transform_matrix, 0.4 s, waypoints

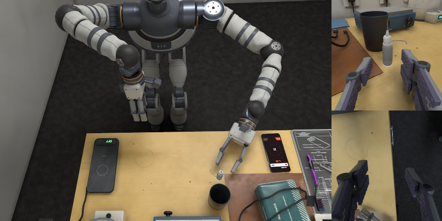R 491 -59 153, 14 7 -99, -99 10 -13, 60. L 650 237 37, 82 -51 -25, -53 -85 -1, 46. Camera 1020 60 936, -55 -4 -83, 0 100 -4
right matrix: -0.091 -0.986 0.138 0.491 -0.992 0.102 0.072 -0.059 -0.085 -0.131 -0.988 0.153; gripper: 0.060
left matrix: 0.211 -0.532 0.820 0.650 -0.139 -0.847 -0.514 0.237 0.967 -0.005 -0.253 0.037; gripper: 0.046

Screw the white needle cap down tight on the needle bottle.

right matrix: -0.092 -0.986 0.139 0.491 -0.992 0.102 0.071 -0.059 -0.084 -0.132 -0.988 0.153
left matrix: 0.213 -0.536 0.817 0.603 -0.140 -0.844 -0.518 0.265 0.967 -0.004 -0.255 0.082
